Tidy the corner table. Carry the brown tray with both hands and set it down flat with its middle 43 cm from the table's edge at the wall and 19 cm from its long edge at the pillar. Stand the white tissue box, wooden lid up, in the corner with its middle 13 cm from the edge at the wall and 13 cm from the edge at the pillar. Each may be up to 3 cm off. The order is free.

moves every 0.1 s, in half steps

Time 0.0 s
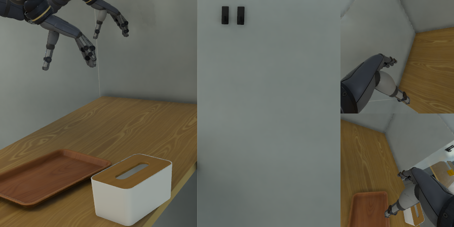C518 R431570566500600500591500541096t515488623i521606624m504606625r487607622l472604602e353470538 L445570701500600500409500459096t515512623i521394624m504394625r487393622l472396602e365552740

Rt500501500i500499500m500499500r500499500 Lt500499500i500501500m500501500r500501500
R498506503500498500500t500509501i500491501m500491500r500491500l500493504 Lt500491501i500509501m500509500r500509500l500507504
R495518507500496497500t500512501i500487501m500488500r500488500l500491505 Lt500488501i500513501m500512500r500512500l500509505
R495532511499492494500t500515501i500486501m500488500r500488500l501491504 Lt500485501i500514501m500512500r500512500l501509504
R492542514499490494500t500513500i500488500m500488500r500488500l501490504 Lt500487500i500512500m500512500r500512500l501510504
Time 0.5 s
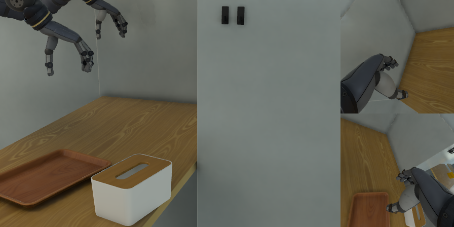C518 R431575568503600499589498545074t515503625i521590626m504593625r488593622l472594607e355471537 L445570701500600500409500459074t515497625i521410626m504407625r488407622l472406607e365552740

R490552518499486494500t500512500i500489500m500488500r500488500l500492502 Lt500488500i500511500m500512500r500512500l500508502
R489560519499484492500t500513500i500490500m500488500r500488500l500487501 Lt500487500i500510500m500512500r500512500l500513501
R488564521499484492500t500512500i500489500m500488500r500488500l500488500 Lt500488500i500511500m500512500r500512500l500512500
R487564522499484492500t500510500i500488500m500488500r500488500l500488500 Lt500490500i500512500m500512500r500512500l500512500
R487564522499484492500t500509500i500494500m500489500r500493500l500494500 Lt500491500i500511500m500512500r500512500
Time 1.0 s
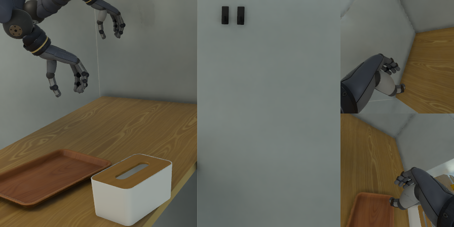C518 R428591573510600499582493557037t515520624i521572626m504573625r488574622l472576609e364480532 L445570701500600500409500459037t515480624i521428626m504427625r488426622l472424609e365552740

R488566521499484492500t500502500i500495500m500495500r500495500l500495500e545548485 Lt500496500i500506500m500505500r500505500l500505500
R488566521499484492500t500503500m500497500r500497500l500497500e545552485 Lt500497500i500503500m500504500r500504500l500504500
R488566521499484492500t500503499i500496499e539558483 Lt500500499i500502500m500501500
R489564519499484492500t501512497i500492498m500496499e533562484 Lt500493498i500505499m500503499l500502500
R489564519499484492500t500501500i500499500m500499500 Lt499500500i500501500m500501500
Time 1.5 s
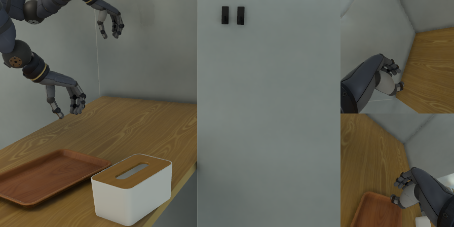C518 R425608578517598500571488569021t516530623i521565624m504567625r488570622l472572609e375495528 L445570701500600500409500459024t515473623i521435625m504433625r488432622l472430609e365552740

R490558518499486492500i500502501m500501500 Lt500494499i500503499m500502499
R490554518500488493500i500504501 Lt501488497i500505498m500503499
R491548513499488494500m500501500 Lt500501501i500498500m500499500
R493540510499490494500
R495532507499492494500 Li500495501m500498501
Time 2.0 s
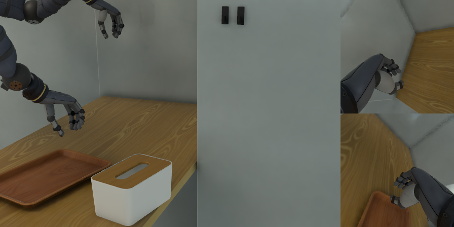C518 R424621582523597501563484576028t515525624i521569625m504569625r488570622l472572609e378510524 L445570701500600500409500459024t515472624i521434625m504433625r488432622l472430609e365552740

R495528507500494497500
R498518503498496499500
R499508502500498500500
hold
hold
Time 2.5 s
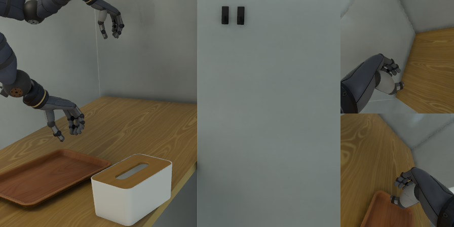C518 R423625583524597502561484578028t515525624i521569626m504569625r488570622l472572609e379515524 L445570701500600500409500459026t515474625i521433625m504433625r488432622l472430609e365552740

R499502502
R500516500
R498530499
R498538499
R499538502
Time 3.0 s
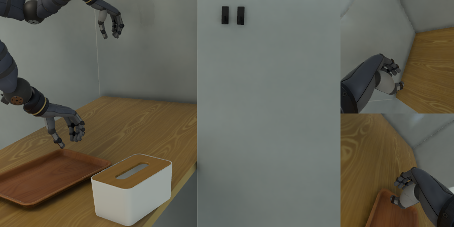C518 R423631583524597502561484578028t515525624i521569625m504569625r488570622l472572609e379521523 L445570701500600500409500459026t515474625i521433625m504433625r488432622l472430609e365552740

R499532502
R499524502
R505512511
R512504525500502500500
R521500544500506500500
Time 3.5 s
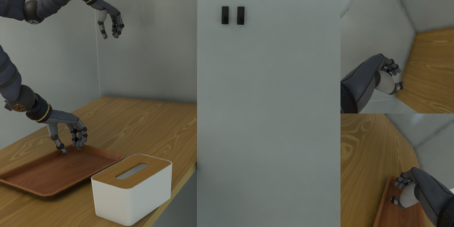C518 R425636586524597502562484577028t515525624i521569625m504569625r488570622l472572609e379528523 L445570701500600500409500459026t515474625i521433625m504433625r488432622l472430609e365552740

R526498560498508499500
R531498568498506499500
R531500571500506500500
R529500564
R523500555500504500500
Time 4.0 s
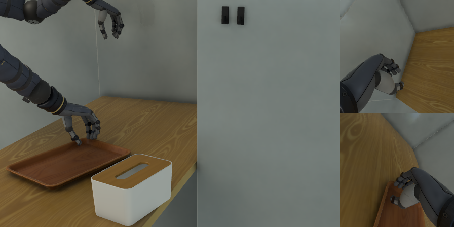C518 R432635603524597500566484574028t515525624i521568625m504569625r488570622l472572609e381543525 L445570701500600500409500459026t515474625i521433625m504433625r488432622l472430609e365552740

R517500541i500501500
R513500531500502500500
R507500517i500502500
hold
hold
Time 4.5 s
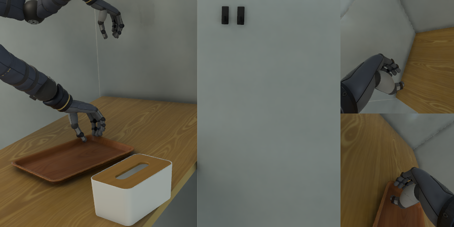C518 R435635609524597500567484573029t515525624i521569625m504569625r488570622l472572609e383549528 L445570701500600500409500459026t515474625i521433625m504433625r488432622l472430609e365552740

hold
hold
R500478493i500500501 L495506482
R500456486500502500500i500499500 L492514463500502500500
R500446476502514501500i500499500 L485522441499510494500
R498450464504528505500 L482526429499518492500
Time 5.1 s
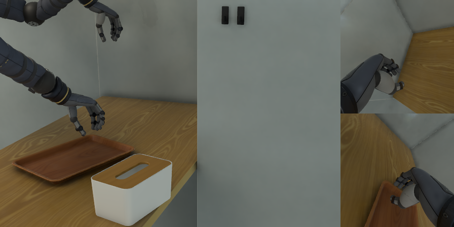C518 R435629607524597499568484572029t515525624i521569626m504569625r488570622l472572609e382542526 L444572695500600500408500460026t515474625i521433625m504433625r488432622l472430609e366554737

R498456454503534507500 L480532420498524489500
R499462448501536508500 L480534417496528488500
R500468444501536508500 L480536417498530486500
R501474442504536508500 L480536417498530486500e491528489
R501478440503536507500 L478536416498530486500
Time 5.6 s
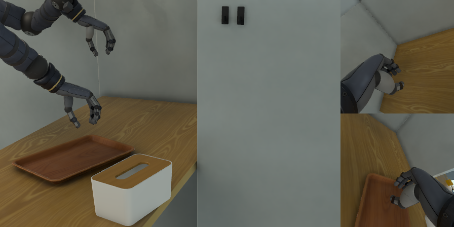C518 R435618592516599496589487543028t515525624i521569625m504569625r488570622l472572609e380527523 L439582672512599496402512486026t515474625i521433625m504433625r488432622l472430609e364563733

R499480438501538508500 L480536417495530487500
R499482436501538508500 L480538417495530487500
R499486436503536507500 L480540420498530486500
R500490437503536507500 L480540420498530486500
R501492435503536507500 L480542420496530488500e492524480
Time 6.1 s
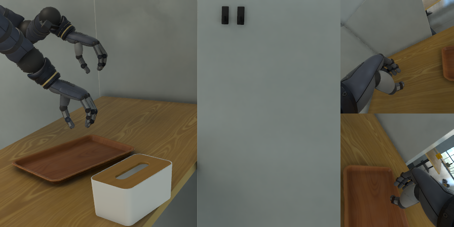C518 R434614575508600494599493510028t515525624i521569625m504569625r488570622l472572609e377514523 L434592649523597489404524513026t515474625i521433625m504433625r488432622l472430609e361571727

R500494434503536507500 L480544420496530488500e493522478
R500498434503536507500 L480544420496530485500e493522475
R499502436501536508500 L481544423496528485500
R499504436503536509500 L482548424496528488500
R499508436504536508500 L484550425496530488500e499512473
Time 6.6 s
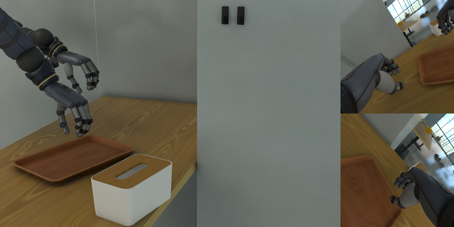C518 R434614558499600496597500477028t515525624i521569625m504569625r488570622l472572609e374507523 L429604628530593479414536537026t515474625i521433625m504433625r488432622l472430609e360577720

R500514437503536507500 L483552427498530486500e499510473
R501522440501536508500 L484554433498530486500e496514471
R500530444501536508500 L485558438496528488500e491520467
R499534456501532506500 L488556450495524489500e491518472
R499536470501528506500 L491552464497520491500
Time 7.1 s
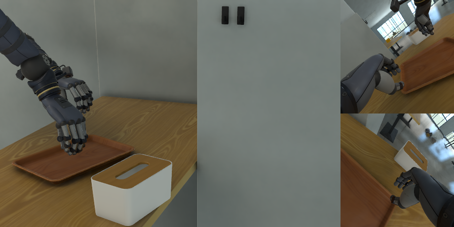C518 R434621543492600500585507447028t515525624i521569625m504569625r488570622l472572609e375510523 L426618610534589469431546556026t515474625i521433625m504433625r488432622l472430609e359581712

R500534483501522506500 L495546479499516492500
R500528493500516503500 L497536491497512493500
R500514497 L498520496
R500504500500502500500 L500506500500502500500
L500498500
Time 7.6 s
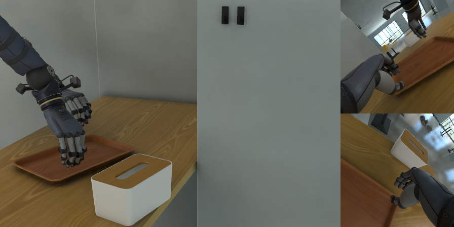C518 R434626540489599502577510437028t515525624i521569625m504569625r488570622l472572609e377515523 L425626607535587464439550561026t515474625i521433625m504433625r488432622l472430609e357583709

hold
R499502502 L499502502
R502518504 L499516509
R503538507 L497530515
R504546505 L498540510
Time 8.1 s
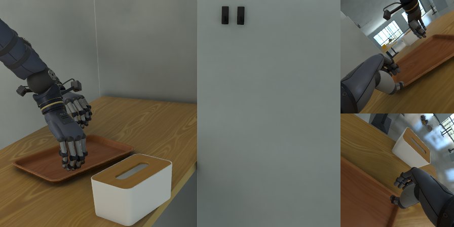C518 R434630541489599502577510437028t515525624i521569625m504569625r488570622l472572609e378520523 L425629608535587465439549561026t515474625i521433625m504433625r488432622l472430609e355585710

R500546503 L499542502
R500536500 L500534500
R500526500 L500524500
L499512502
R499504502 L499504502
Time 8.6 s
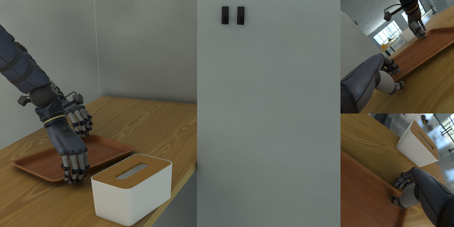C518 R434638541490599502577510437028t515525624i521568625m504569625r488570622l472572609e379527523 L424637609535587465439550561025t515473624i521433625m504433625r488432622l472430609e352588707

hold
hold
Rt500505500i500495500m500495500r500495500l500495500 L504504498t500495500i500504500m500505500r500505500l500505500
R498502499 L505506496
Rm500495500r500495500l500495500 L506506495i500504500m500505500r500505500l500505500
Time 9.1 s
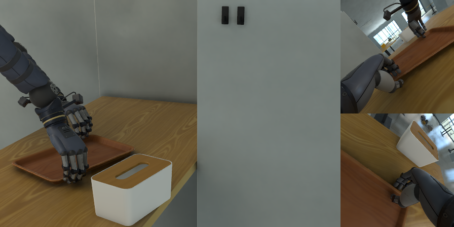C518 R434638541490599502577509437020t515529624i521564625m504565625r488565622l472567609e379527523 L425637608534587465439549561015t515467624i521436625m504437625r488437622l472434609e352588706

Rt500504500i500495500m500495500r500495500l500495500 L506506495t500497500i500504500m500505500r500505500l500505500
Rt500504500i500495500m500495500r500495500l500495500 Lt500498500i500504500m500505500r500505500l500505500
Rt500504500i500495500m500495500r500494500l500495500 Lt500503501i500504500m500505500r500505500l500505500
Rt500504500i500495500m500495500r500494500l500495500 L501504498i500504500m500505500r500505500l501505500
Rt500504500i500495500m500495500r500494500l500495500 Li500504500m500505500r500505500l501505500
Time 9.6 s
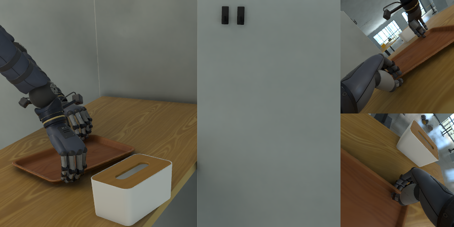C518 R434638541489599502577510437008t515534625i521558626m504557626r487558622l472560609e379527523 L425638608535587465439550561007t515465624i521442625m504444626r487444622l472442609e352588705

Rt500499500i500494500m500495500r500499500l500495500 Li500505500m500506499r500506500l500505500
Rm500497500r500500499l501495500 L503504500i500505500m500500499l500504500
R502498501t502517495i500493497m500497498r500496498l501495500 L502500501i500505500r500501499l500503500
R502492501t504532486i499487493m500494496 L500496500t501492498i500503499m500503499r500502499l500504500
R502482501t505541478i499481490m501491494r501495498 L500486500t502477491i499510495m500508497r501503499
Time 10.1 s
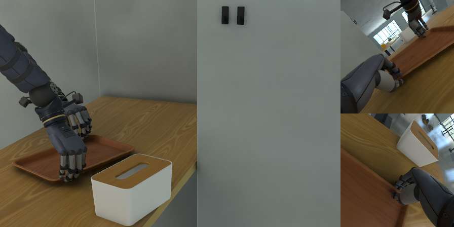C518 R434638541489599503577510438002t515537624i520555625m504554625r487557622l473553609e379526523 L426637607534587465438549562005t515466624i521446626m504446625r487448622l472448609e353588705

R500472500t505538479r501493497 L500474500t504463482i498517491m501511495r501504498
R500464500t505535481i500479490m501490495 L499464502t505462480i498519490m501511495r501505498
R500462497t505533482r501491496 L499462502i500519491m501512495
R501468498r502490496 L499468502
R501476498 L499476502t504462479i498518491
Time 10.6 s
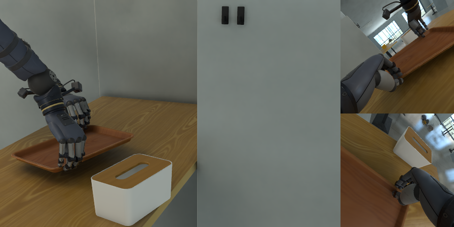C518 R434629541489599503578511438000t515539623i520555625m505554625r487558622l473552609e378519523 L426629607535587465439550562002t516464624i522447625m505448625r488449622l472450609e355585708

R501486498 L499486502m500511494
hold
hold
hold
R514500508498500499500 L509498511500498500500e507492507
R532498520498496499500 L520498521500494500500
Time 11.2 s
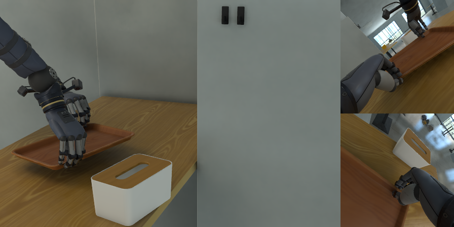C518 R435628542489599503578511438000t515539623i520555625m505553625r488558622l473552609e378518523 L426628608535587465439550562002t516464624i520447625m503448625r488449622l472450609e356584709

R554500535498492499500 L532500532499490502500
R570500544497488498500 L540500540499486502500
R581500552497486498500 L547498548499484502500
R585498557498486499500 L548498550500484500500
R586498558498486499500 L549498552500484500500t503462480
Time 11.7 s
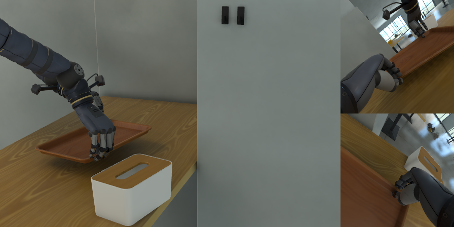C518 R453628554488599502584511447000t515539623i520555625m505553625r488558622l473552609e382536525 L437628618539586468432550554002t516464624i520447625m503448625r488449622l472450609e356583711

R586500558497484498500 L549498549502484501500
R585500560498484496500 L549498549500482503500
R584498561498486496500e545564554 L549498549499482502500
R584498561498486496500t504533483m500492496r501489495 L546500549500484500500
R583498563498484496500 L547498548500484500500e508490499
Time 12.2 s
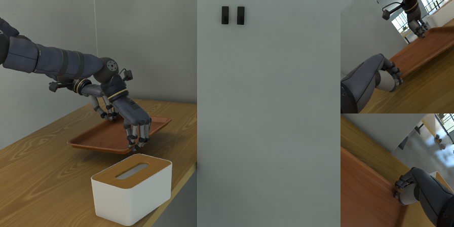C518 R476628570488599500591511460000t515539623i520555625m505553625r488558622l473552609e393555538 L450628631543587474425550544002t515464624i520447625m503448625r488449622l472450609e357582711

R581500562500484497500 L549498549500482500500e514486498
R581502562500486497500 L547500548500484500500e517482497
R575508560498486496500 L542508544500484500500e511488491
R565518553498488496500 L537516538500486500500m502512493e510492482
R549530539498492496500 L528528527500490500500e506498475
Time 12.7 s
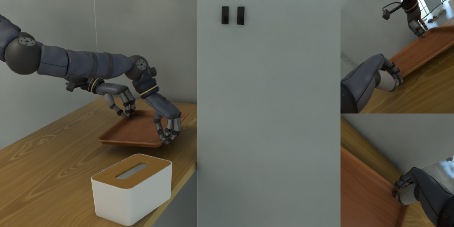C518 R496630586488599499596512473000t515539623i520555625m504553625r487558622l473552609e407563559 L462630643546587481420550533002t515464624i520447625m505448625r488448622l472450609e360579709

R533538526498494496500 L519536518500492500500
R517536514 L509536509
R508528506 L502528504
R502514501 L497514500
hold
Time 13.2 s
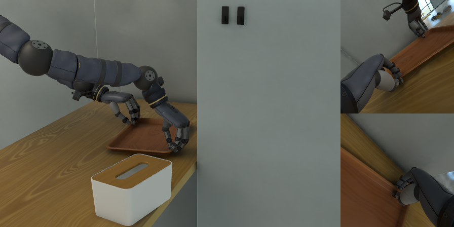C518 R501638590488599498597511476000t515539623i520555625m504554625r487558622l473552609e410566569 L466638646547586482419550530001t516464624i520447625m508448625r488449622l472450609e359581702

hold
R501502498
L500502500
Li499517492m497513493
Rt505532484r501489494
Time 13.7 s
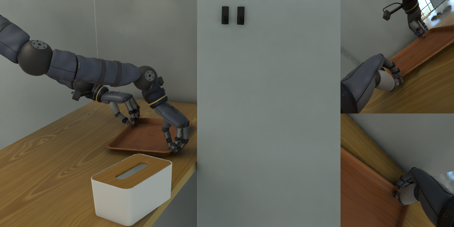C518 R501638590488599498597511476000t515539623i520555625m504554625r487558622l473552609e410566569 L465638646547586482419550530001t516464624i521447625m508448625r488449622l472450609e359581702

Rt503525489i500484493m500494497r501492496 Lt501471487i499513494m497511494r500503499
R501498498t501509497i500494498m500498499r501497499 Lt499489497i497505498m498504498r500501500
R500496500t500499500i500501500m500501500r500501500l500501500 L498498499t499501500i498499500m500499500r500499500l500499500
R500494500t500498500i499502500m500502500r500502500l500503500 L498496499t499502500i499498500m501498500r500498500l500497500
R500488500t500498500i500503500m500503500r500503500l500504500 L500490500t500503500i499497500m501497500r500496500l500496500
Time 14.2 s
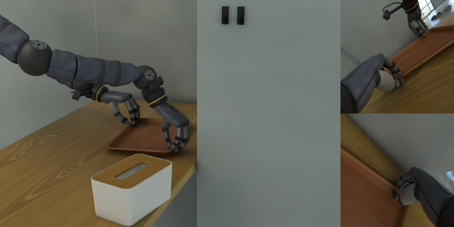C518 R501638590489599498597510476005t515536623i520557626m504556625r487560622l473553609e410566568 L465637646547587482419550530005t516466624i521445625m508446625r487447622l472449609e359581702

R500470497t500497500i500503500m500504500r500504500l500505500 L500476500t500503500i499496500m501496500r500495500l500495500
R497448491t500487500i500512499m500511499r500510500l500515500 L496460502t499510499i500487500m500490500r500484500l499484500e515478537
R493426475503502495500t500487501i501513500m500513499r500510499l500512500 L489446505500496500500t499512499i500486500m499488500r500487500l500482500e515474552
R485414458506506492500i501509500m500512500l500509500 L484436509499494502500t499508500i500488500m497490500e509478557
R480412445507508490500m500505500r500503500l500507500 L473430511500490503500t500503500m498493500r500494500l501493500e503484558
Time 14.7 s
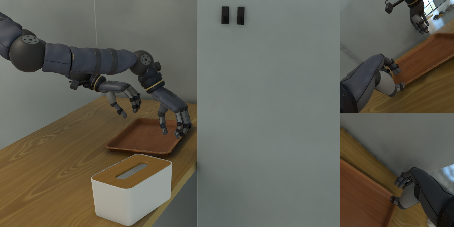C518 R500623585493600499596507474032t515523624i521571625m504570625r487571621l473568609e407561557 L464626647547587483418550528031t515478624i521431625m507433625r487432622l472429609e362577713

R477416435508508489500m500501500 L465428515500488503500e497486557
R476422430508508489500 L460430519500488503500t500499500m498498500e492488553
R475426427508506489500 L458432522500486503500e491490548
R475430424508506489500 L452436523500486503500e489492544
R474432418508508489500 L451440524499486502500e487494540
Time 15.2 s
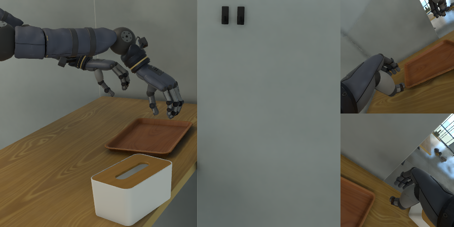C518 R494602566504600506595498468034t515522624i521571625m504571625r487572622l473573609e395549537 L453608653547588489414548518034t515478624i521429625m504429625r487428622l472427610e360574726

R472434417508508489500 L451442524499488502500e488494535
R472436417508508489500 L448444525500488503500e490494532
R472438415506508487500 L444446527502486501500e489494529
R470442413505508489500 L443448529502486501500
R470444413507508490500 L443448529500486503500
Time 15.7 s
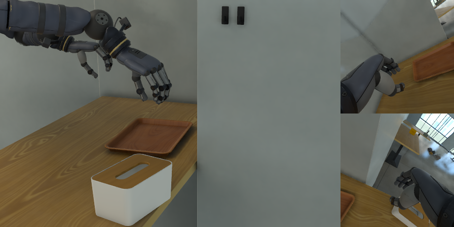C518 R487586544515598512591490461034t515522624i521571625m504571625r487572622l473573609e381527524 L438594660546588495412547507034t515478624i521429625m504429625r487428622l472427610e356573735

R471444412508508489500 L443450529500486503500
R471446409508508489500e452426488 L443452529500486503500
R471450409508508489500 L443454529500486503500
R471452409506508487500 L446458528500486503500e496490517
R471456409506508487500 L449462528499488502500
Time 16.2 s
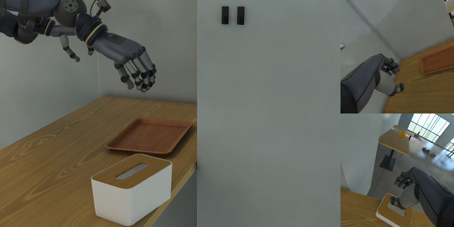C518 R481573523526595517587484454034t515522624i521571625m504571625r487572622l473573609e369508521 L424582667545589500411545497034t515478624i521429625m504429625r487428622l472427610e354571741

R472464417505506489500 L454466524500490500500
R475474427506506492500 L460474519502490501500
R481488443505504493500 L471478514500492503500
R487500459503504495500 L478484511
R495504479 L487492508500498500500
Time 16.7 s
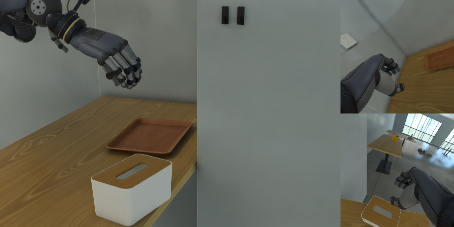C518 R474566503535591520583479448034t515522624i521571625m504571625r487572622l473573609e361507519 L413574673544590504411544489034t515478624i521429625m504429625r487428622l472427610e353571742

L495498504500498500500
R499500502
hold
R500502500
R500506500e500508500 L500506500e504502501
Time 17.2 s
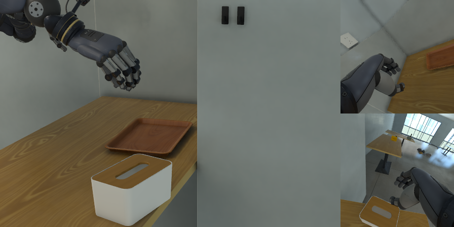C518 R474567502536591520583479448034t515522624i521571625m504571625r487572622l473573609e361507519 L412574673544590504411544489034t515478624i521429625m504429625r487428622l472427610e353571742

R500516500e500520500 L500516500e503512502
R499528502e498530499 L500530500e502528501
R499540502e500538500 L500538500e500538500
R500550500e502544501 L500548500e497546500
R500554500e503546500 L500554500e494550501
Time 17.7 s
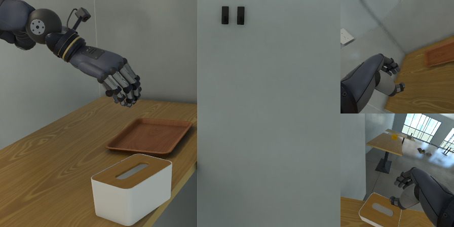C518 R474577502535591520583479448034t515522624i521571625m504571625r487572622l473573609e361515519 L412584673544590504411544489034t515478624i521429625m504429625r487428622l472427610e353578743

R500548500e501546498 L500550500e497546500
R500540500e500544500 L499544502e500542500
R500540500e500542500 L499540502e500542500
R499542502e500542500 L500542500e500542500
R499542502e500542500 L500542500e500542500
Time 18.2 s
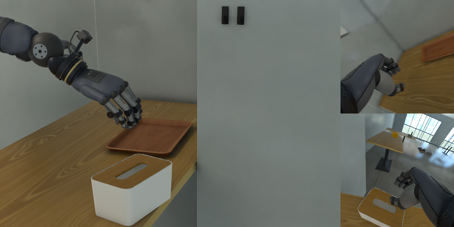C518 R474589502535591520583479448034t515522624i521571625m504571625r487572622l473573609e362527519 L412596673544590504411544489034t515478624i521429625m504429625r487428622l472427610e352590743

R500542500e500542500 L500544500e500544500
R500542500e500542500 L500542500e500544500
R500538500e500542500 L500538500e501540498
R500538500e500540500 L499538502e500540500
R500540500e500540500 L499540502e500540500
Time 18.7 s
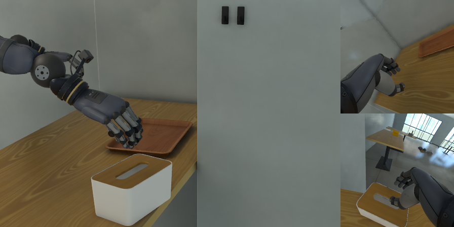C518 R474600502535591520583479448034t515522624i521571625m504571625r487572622l473573609e362538519 L412607673544590504411544489034t515478624i521429625m504429625r487428622l472427610e352601743

R499542502e500542500 L500542500e500542500
R499540502e500542500 L500540500e501542498
R500540500e500542500 L500542500e500542500
R500536500e500540500 L500538500e503540500
R500528500e497540500 L500528500e506534499
